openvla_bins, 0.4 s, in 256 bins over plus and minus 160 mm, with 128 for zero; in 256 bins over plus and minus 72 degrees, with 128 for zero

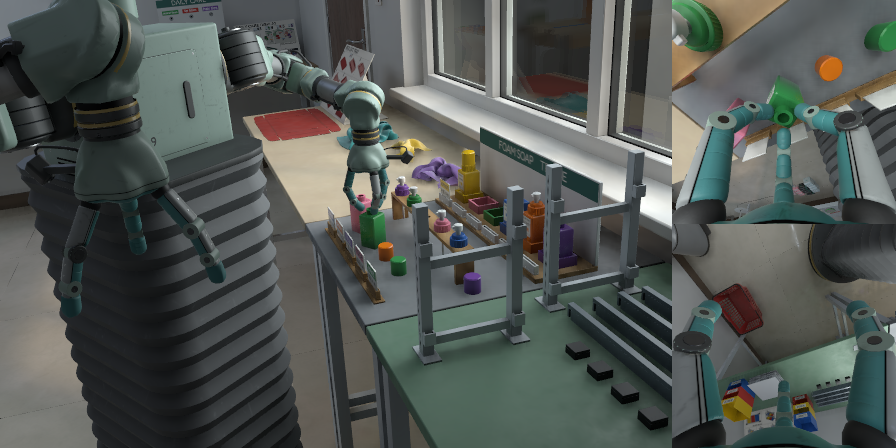R -204 49 700, 9 92 37, 65 -34 68, 142, tips 0 -82 147, 71 41 147, -71 41 147. L 80 -42 1518, 8 92 37, 26 34 -90, 29, tips 0 22 146, 19 -11 145, -19 -11 145. Base. Camera 620, -9 -92 -37

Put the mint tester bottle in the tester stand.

128 128 128 128 128 128 255 128 128 128 128 128 128 128 128 128 128 128 128 128 128 128 56 128 130 129 131 127 130 125 126 130 128 128 128
